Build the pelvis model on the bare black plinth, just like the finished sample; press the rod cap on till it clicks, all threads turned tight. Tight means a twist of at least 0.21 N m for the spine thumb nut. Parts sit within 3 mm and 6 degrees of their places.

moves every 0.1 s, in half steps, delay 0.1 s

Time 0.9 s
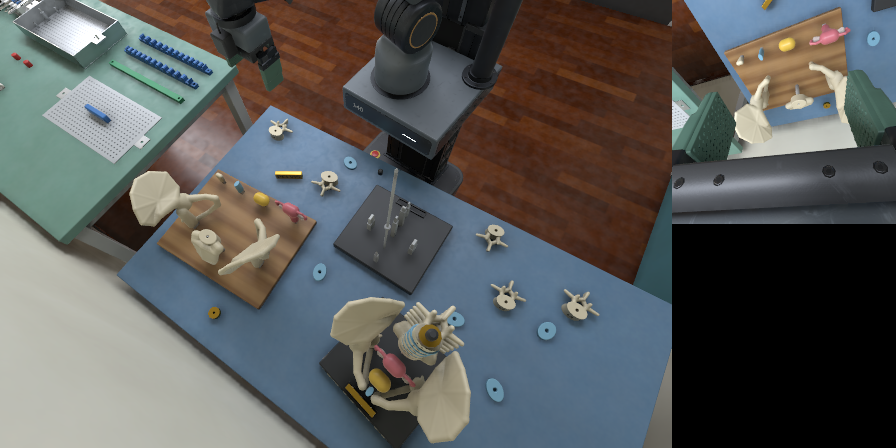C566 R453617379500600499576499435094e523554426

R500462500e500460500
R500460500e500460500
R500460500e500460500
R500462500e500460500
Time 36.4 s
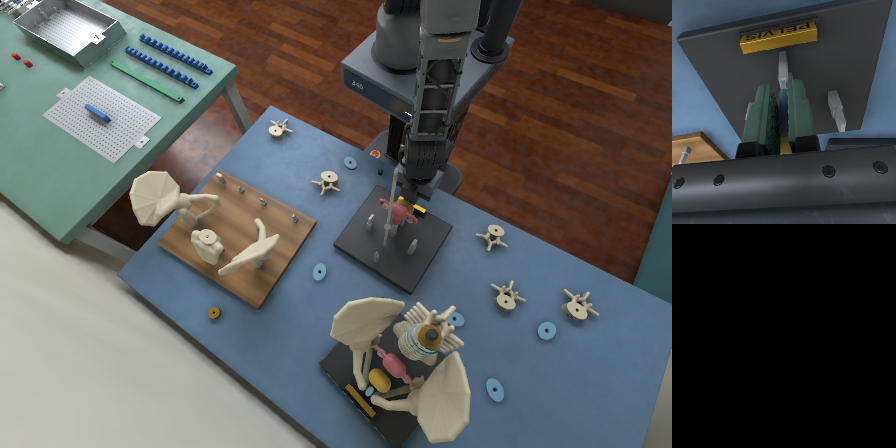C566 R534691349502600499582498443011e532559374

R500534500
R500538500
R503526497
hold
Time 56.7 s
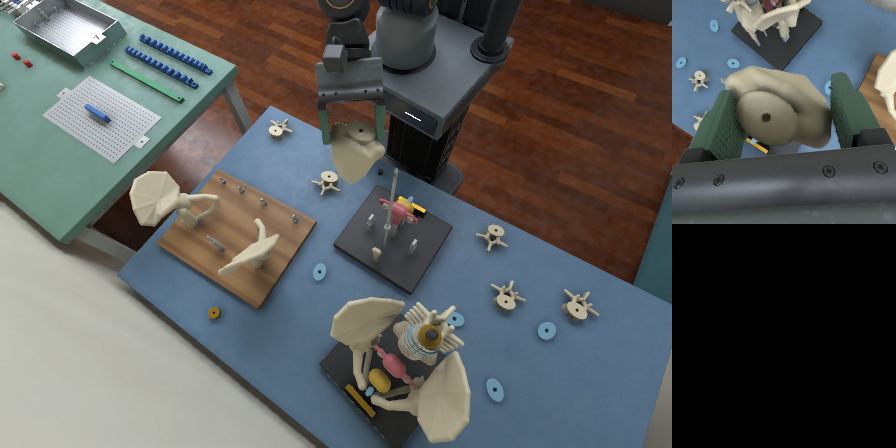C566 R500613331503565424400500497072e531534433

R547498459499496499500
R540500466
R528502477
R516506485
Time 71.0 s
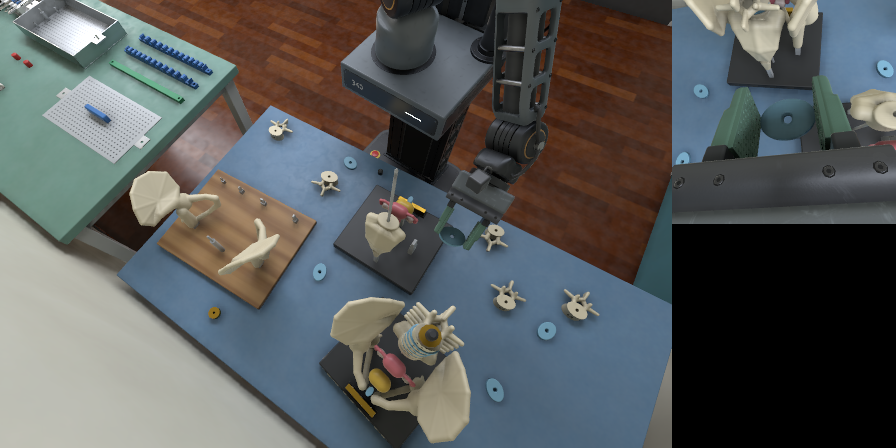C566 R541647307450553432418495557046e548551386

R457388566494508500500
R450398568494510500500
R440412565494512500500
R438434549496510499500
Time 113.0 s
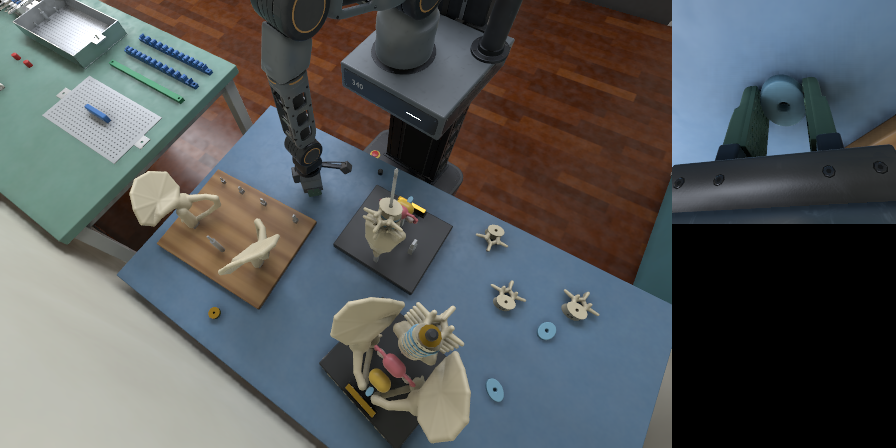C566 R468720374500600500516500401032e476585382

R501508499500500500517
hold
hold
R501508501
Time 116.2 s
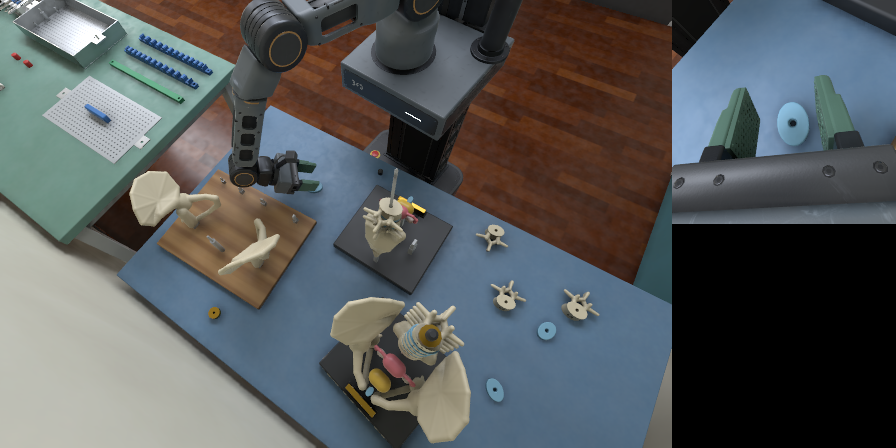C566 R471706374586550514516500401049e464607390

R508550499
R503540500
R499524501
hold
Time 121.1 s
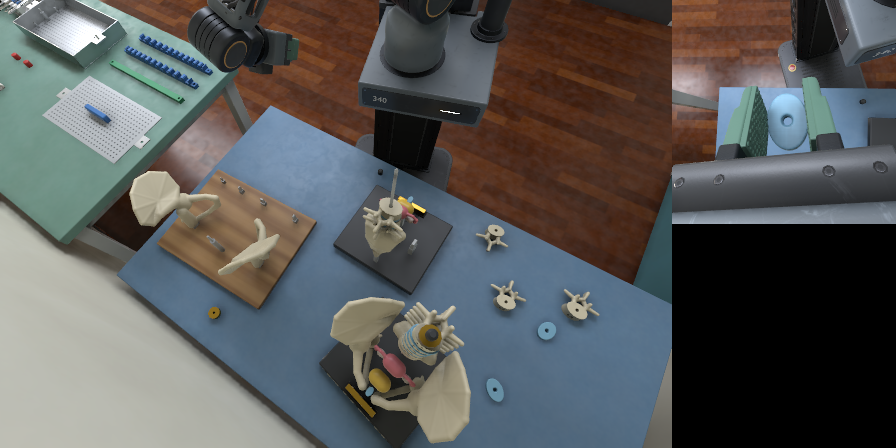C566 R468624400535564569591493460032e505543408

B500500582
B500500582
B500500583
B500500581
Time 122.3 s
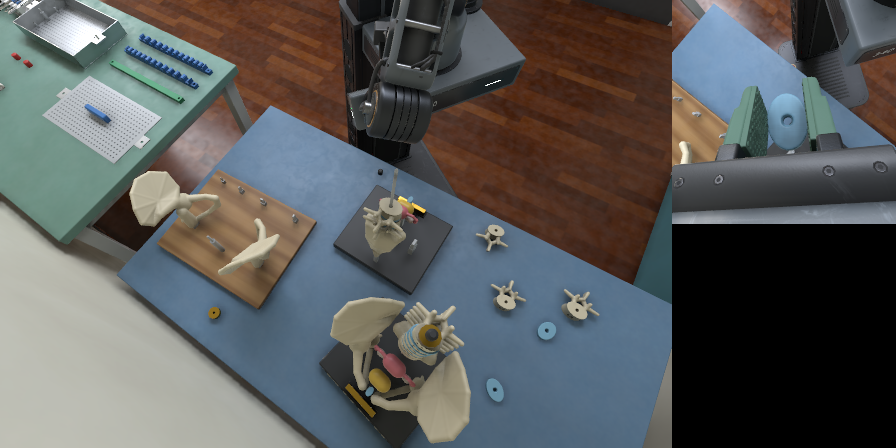C566 R509624364486564575597493524032e534543394

R499500499 B500500530
B500500522
B500500514
R499500501 B500500507
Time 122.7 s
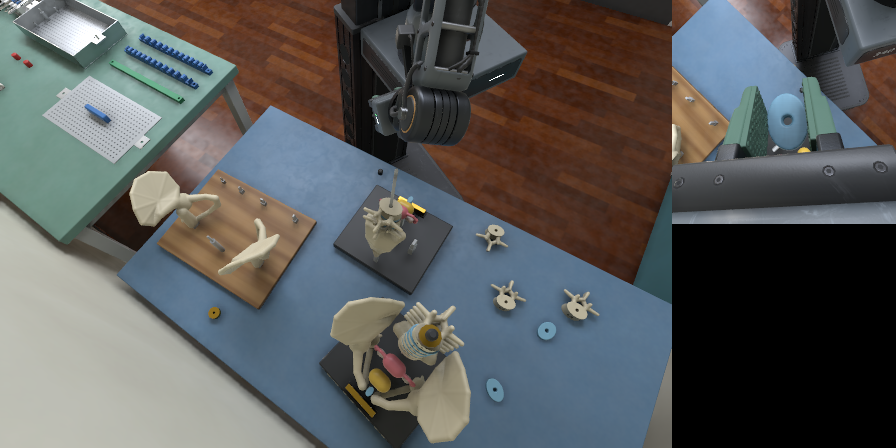C566 R516624362479564574594493532032e539543393

R499500501 B504500509
B512501522
R504500496 B521501539
B528502552
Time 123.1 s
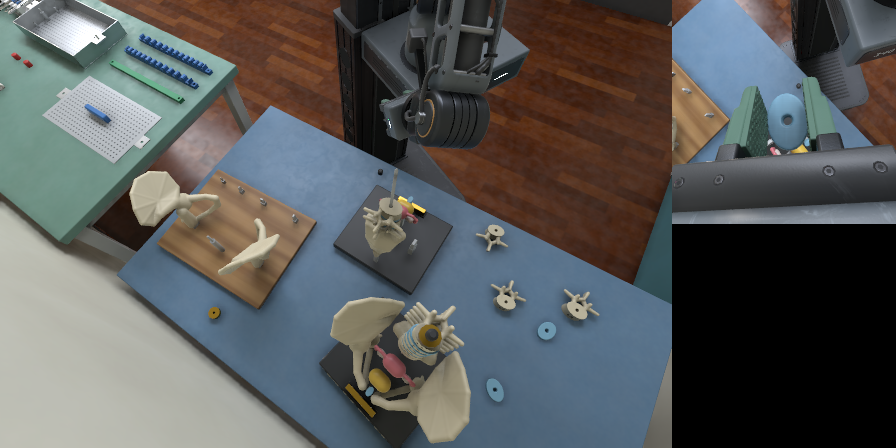C566 R521624358476564573593493537032e542543391

B533502561
B536502567
B536502566
B535502564
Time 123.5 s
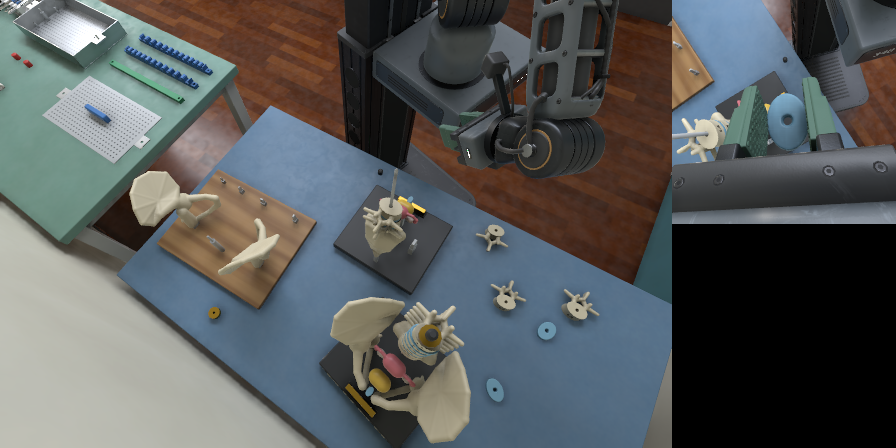C566 R546624343462564567584493554032e559543381

B531502557
B524501545
B516501529
B508501513
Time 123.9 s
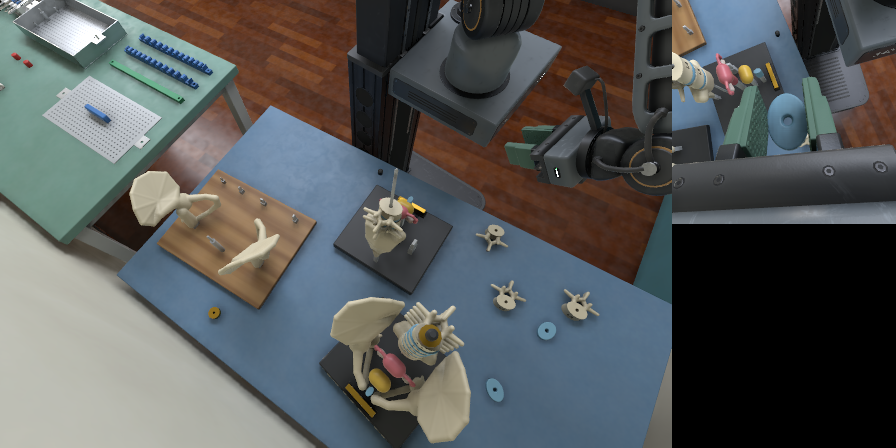C566 R570624335451564560574493567032e578543373

R497500500
hold
hold
hold
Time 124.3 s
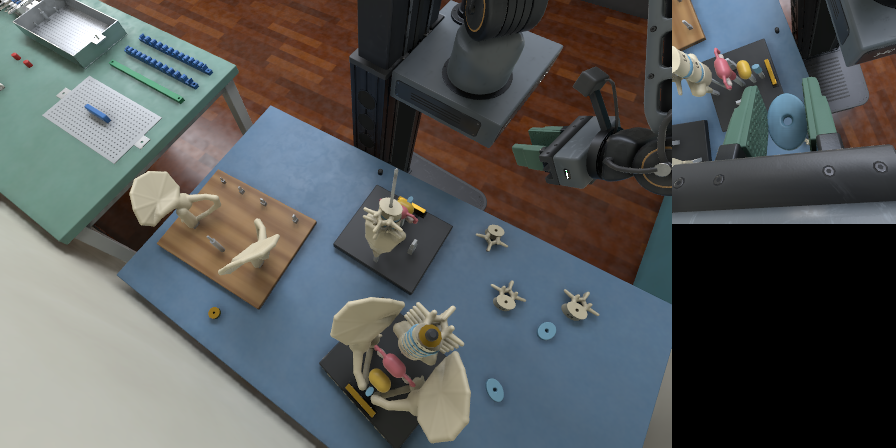C566 R570624335451564559573493568032e579543373

hold
hold
R480496493500498503500 B500500500
R454490483502494504500
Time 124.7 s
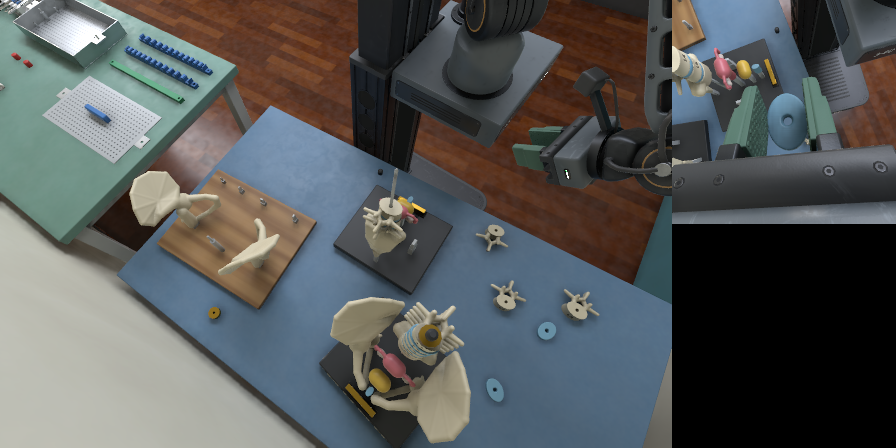C566 R569624335451564559573493568032e579543373

R422482474503490508500
R400478468504486511500
R389474463505484512500
R383472460504482514500
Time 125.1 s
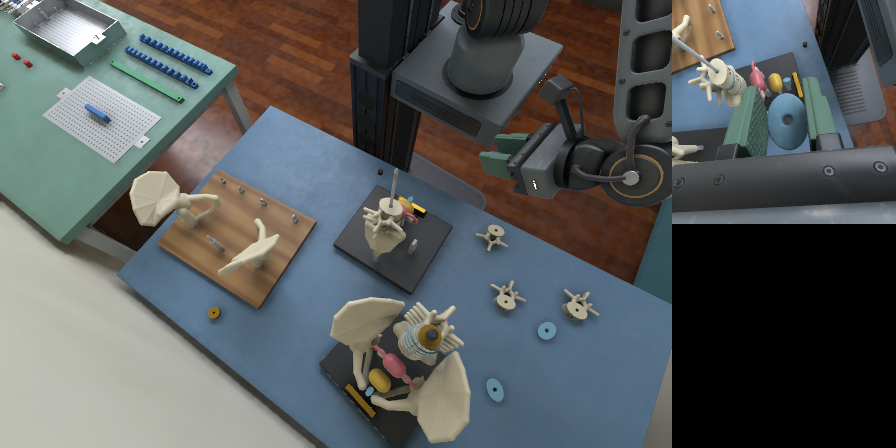C566 R551620328443559556568496573032e575544371

R389474463504484514500
R402476469505484512500
R425480476504488511500
R449486485502492507500
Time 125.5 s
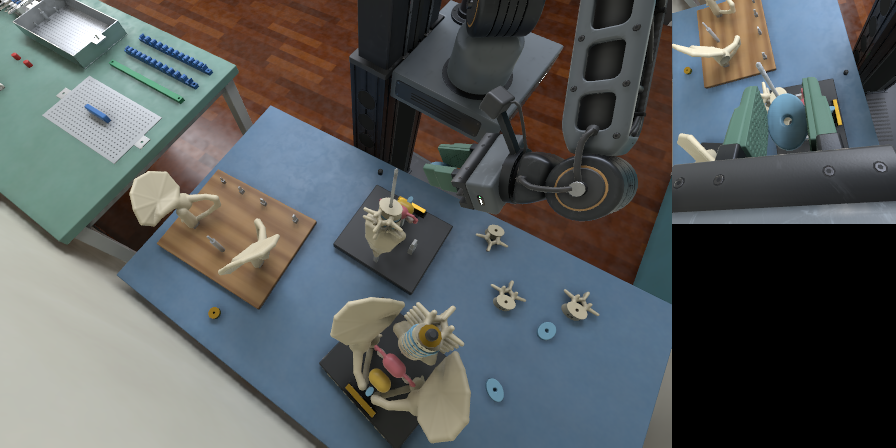C566 R528615321432552551559499580032e568545369

R474494493
R491498498
hold
hold
R482500511500498500500
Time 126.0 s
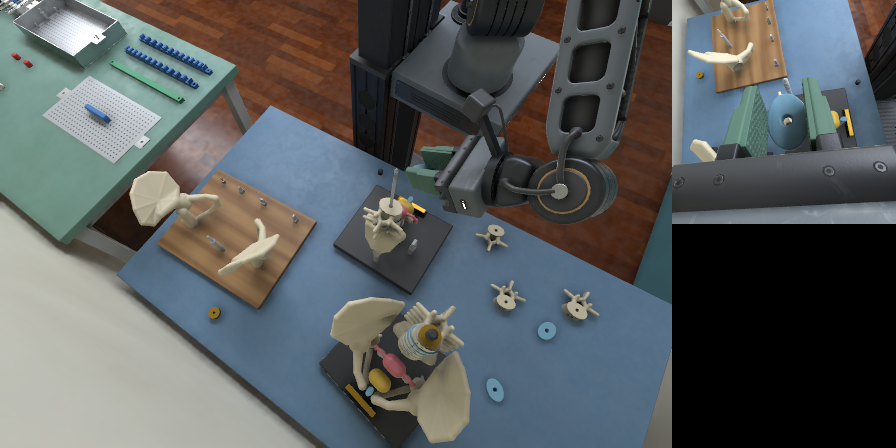C566 R523613319429550550557500582032e566546368

R466500523500496500500
R461502526500496500500
R467502522
R477506514501498501500
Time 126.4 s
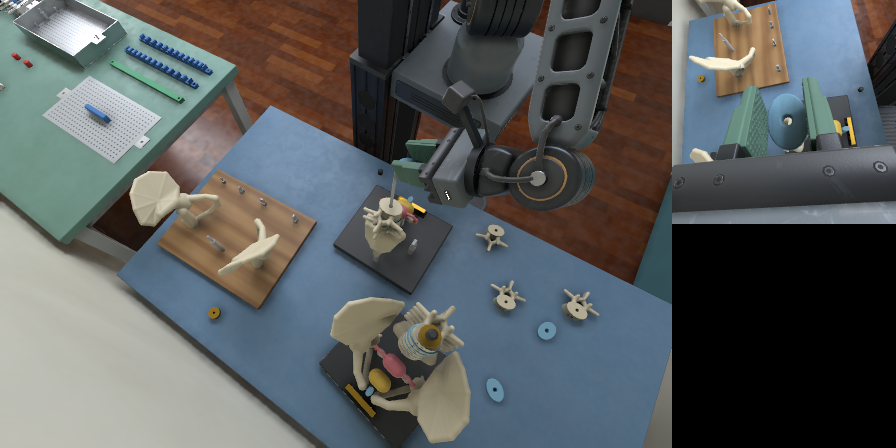C566 R516614324428550548556500583032e564544371

R485512511
R493514505
R499518501
R500530500
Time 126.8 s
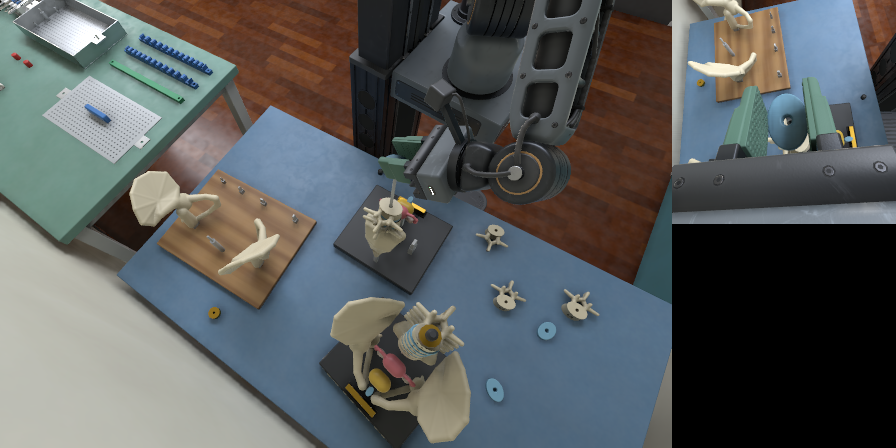C566 R514616326428550548555500584032e563544371

R500544500
R501562499
R500578497
R500584497
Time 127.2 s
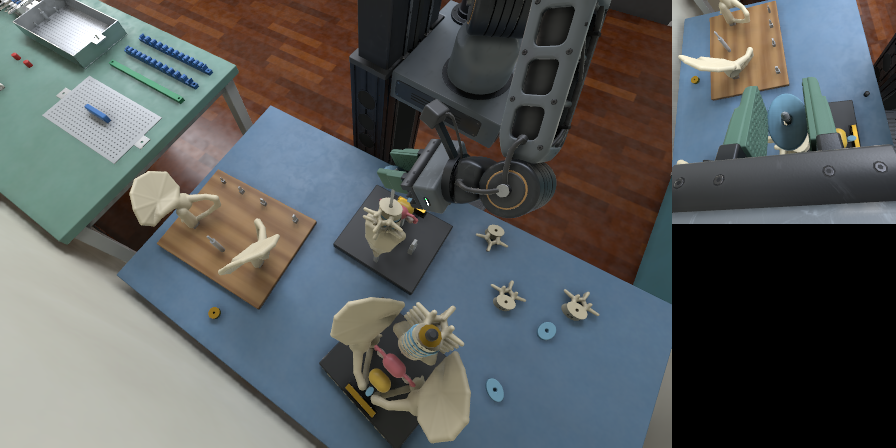C566 R514625326428549548555500583032e562547367

R501582496
R503574497499498499500
R501562496
R501542496
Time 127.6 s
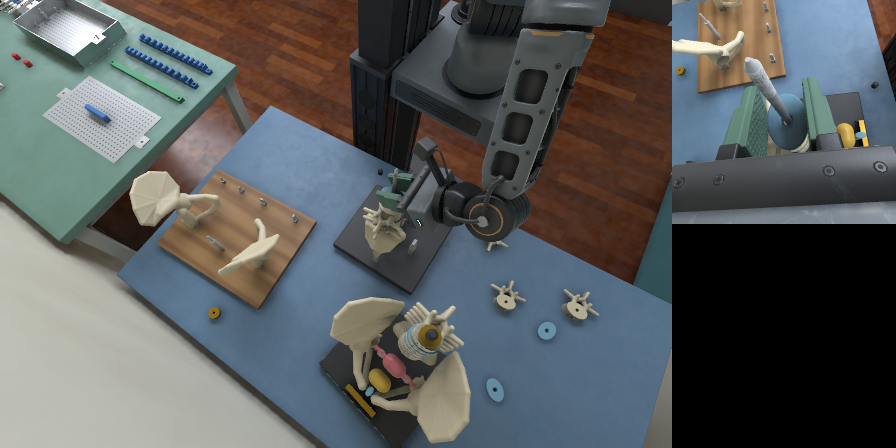C566 R514643326428549548555499583032e560555357

R501524496
R501510496
hold
hold
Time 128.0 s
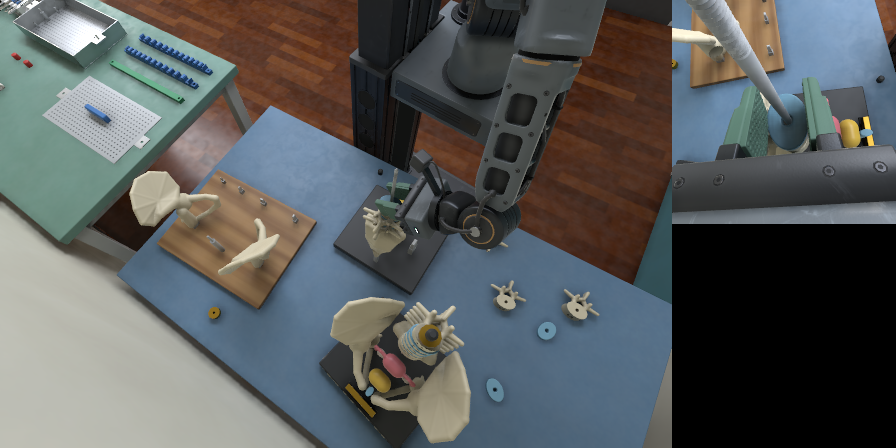C566 R514649326428550548555499584032e560558354

R501498496499500501540
R501498496499500501540
R501498496499500499540
R501498496499500499540
R500496500500500500540
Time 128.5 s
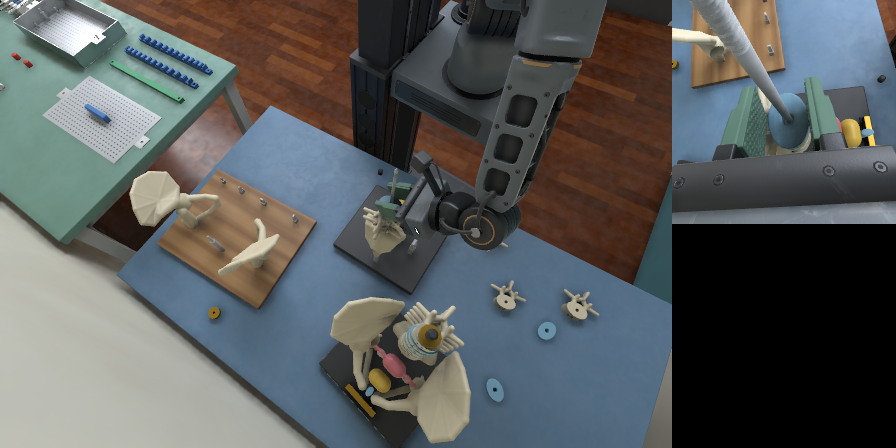C566 R514649325428550548555500584040e560558354

R501498501500500500540
R500500500500500500535
R500500500
hold
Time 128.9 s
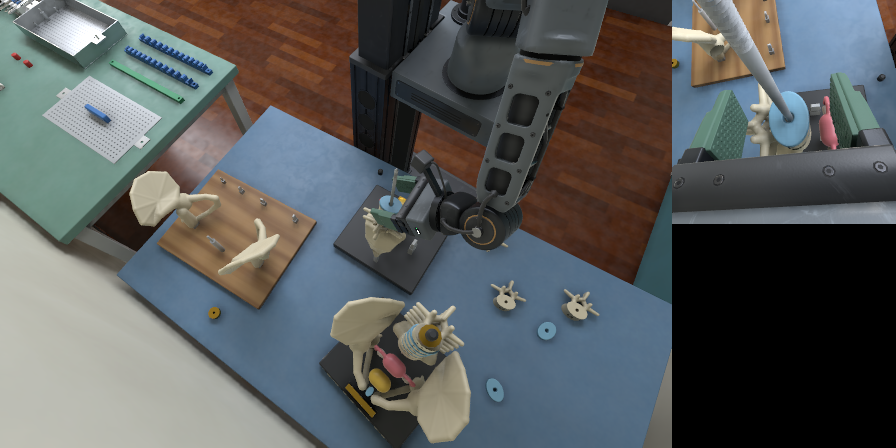C566 R514649325428550548555500584076e560558354

hold
R501498499
R516490491
R533480481
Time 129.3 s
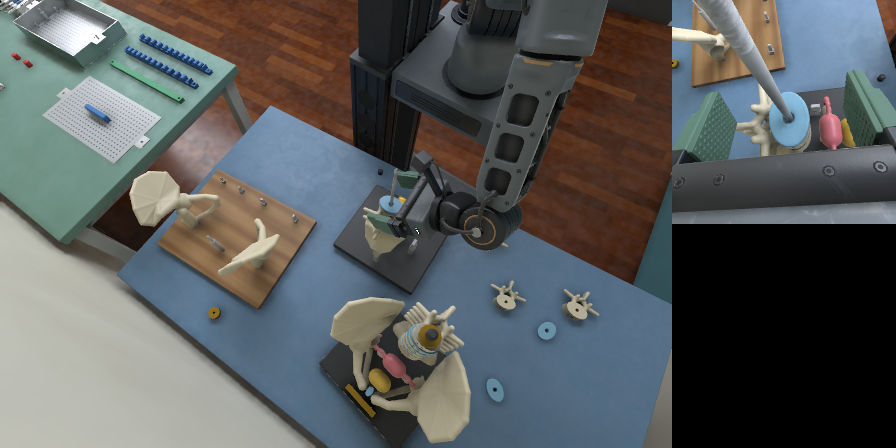C566 R514649325428550548555500584093e560558354

R547472475500502500500
R556474473498508496500
R574496480488528489500
R587520489481550483500
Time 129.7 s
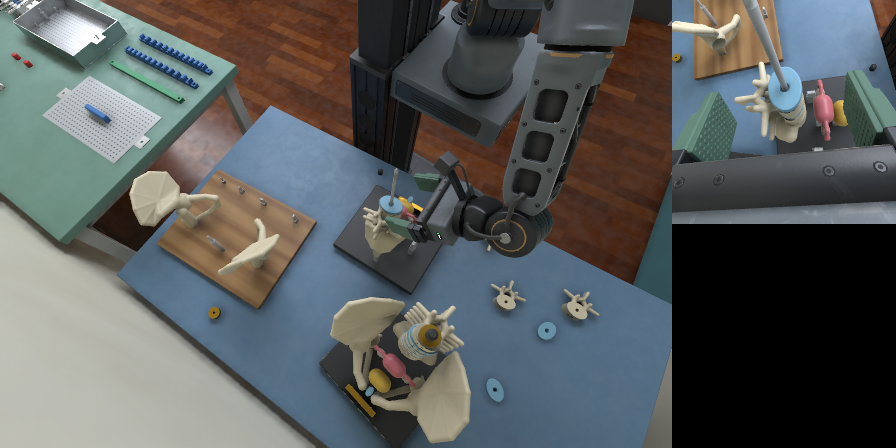C566 R523644320429551549557500582093e565557354

R589538496479562479500
R585546498479566479500
R585550495482568478500
R586550491485568478500
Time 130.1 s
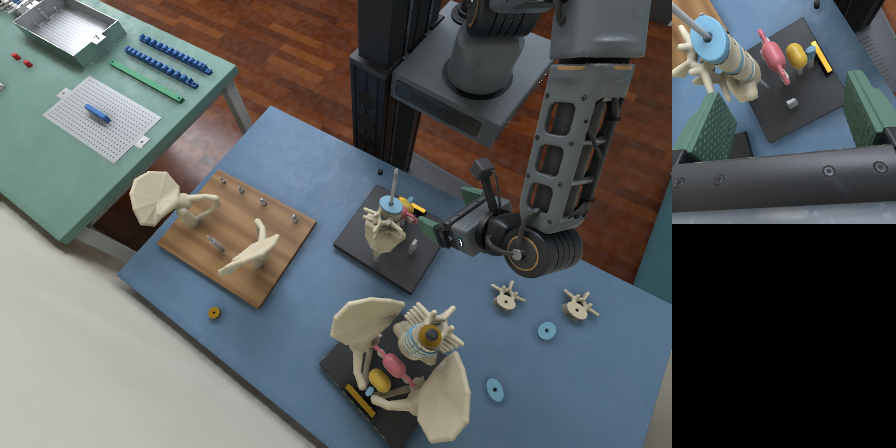C566 R543650319462567563586500551093e566560351

R589552488487570478500
R590552486490572478500
R592552483494572476500
R594552479497572476500
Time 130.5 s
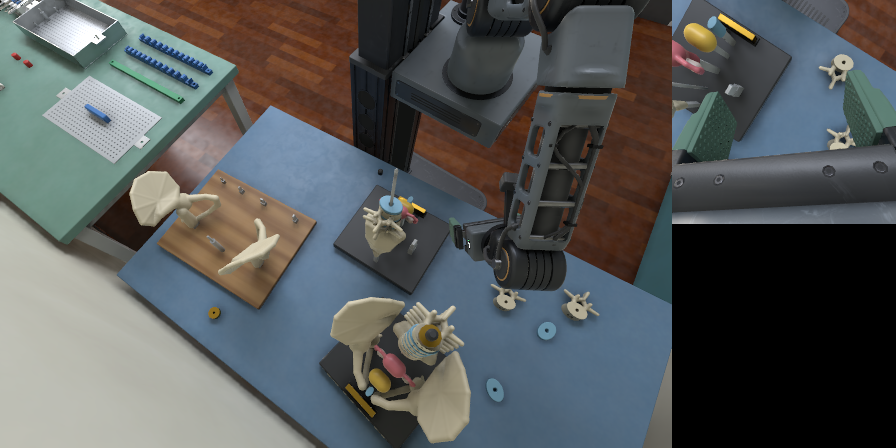C566 R562661316507576565599488503093e564566346

R589552475500572479500
R589550472503572479500
R587548468506574478500
R588548464507576480500
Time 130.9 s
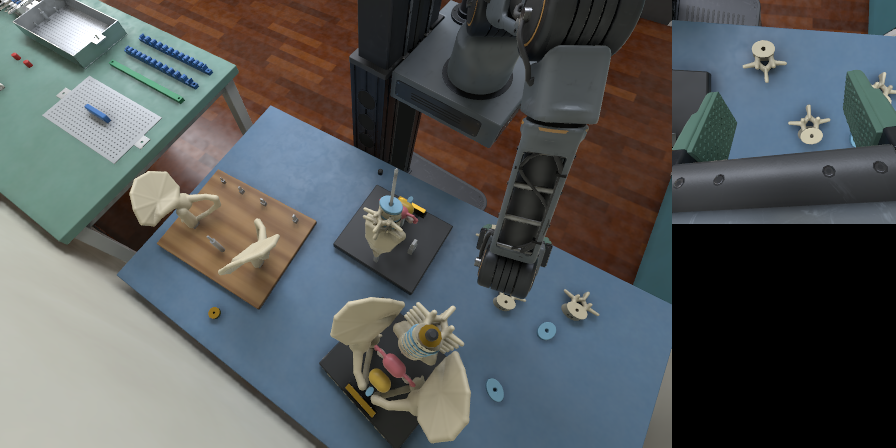C566 R582672311550571550584474453093e563573342

R585548461510574480500
R584550460513576479500
R581550457516578482500
R579550456517576483500
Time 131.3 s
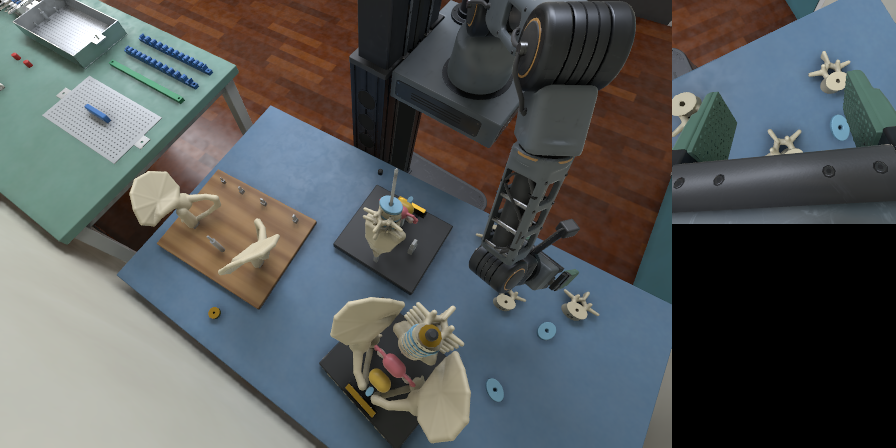C566 R601682302579558518542470414093e565581338

R578552454519576485500
R574554456521578489500
R568552459521576489500
R563550462519572490500
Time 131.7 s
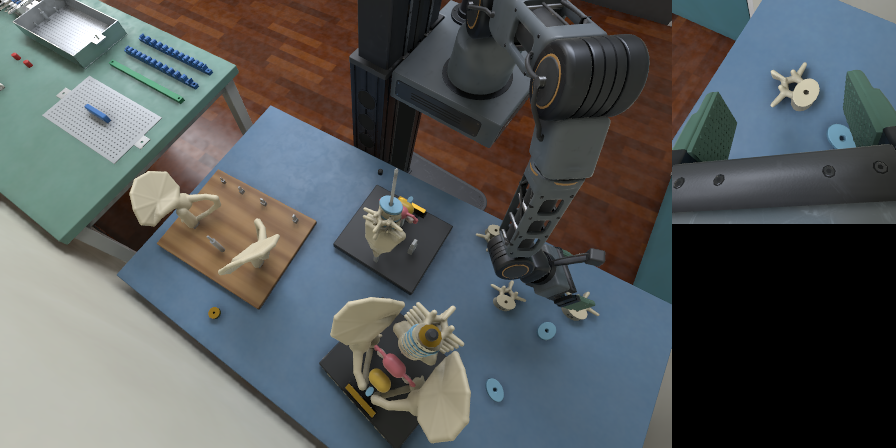C566 R618693293584549479486482403093e574589334

R553546467518566492500
R545540473515560492500
R531530480511546494500
R521520489508530497500
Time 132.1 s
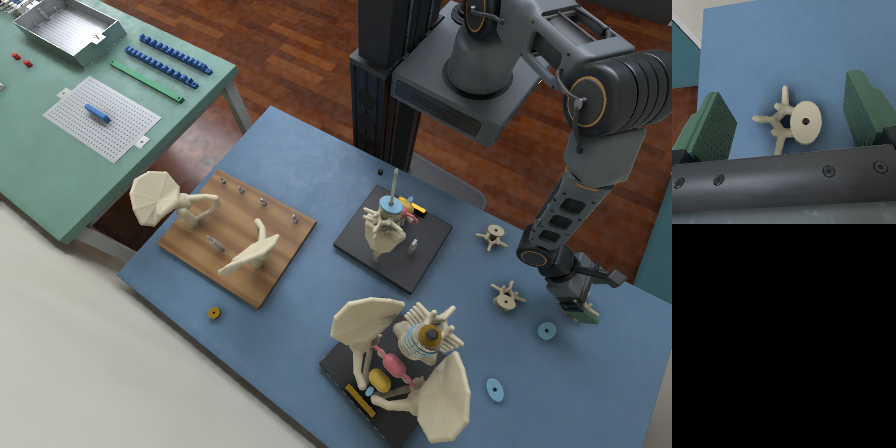C566 R630703285569549447441497420093e589596334

R510510495504516498500
R503504500500506500500
hold
R499500501
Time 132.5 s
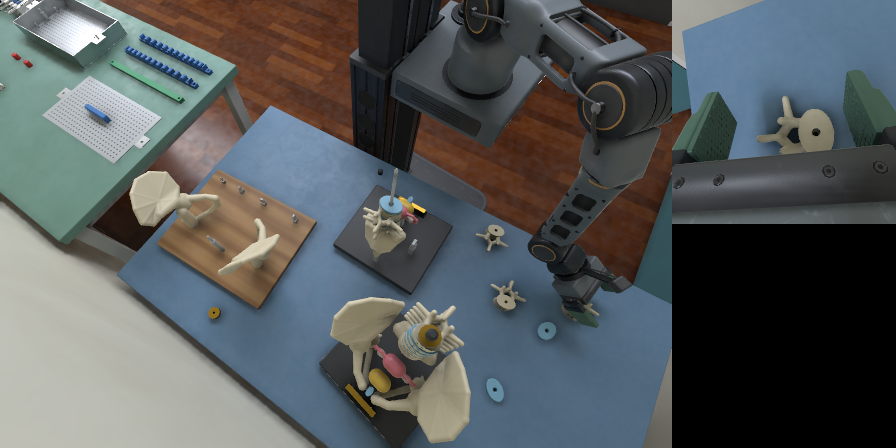C566 R633705284562550439430500429093e595598335

R497504503
R492520506501500501500
R488538511501502501500
R491544508
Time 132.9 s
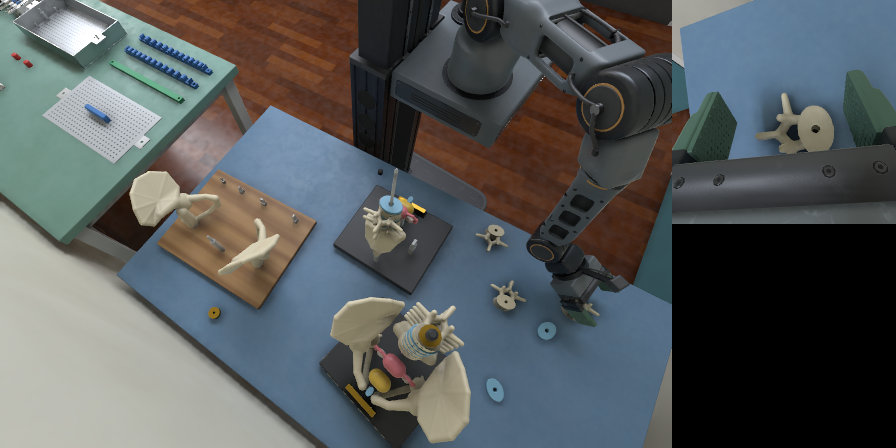C566 R632707284561550439430500429093e594600335

R496538502
R500524500
hold
hold
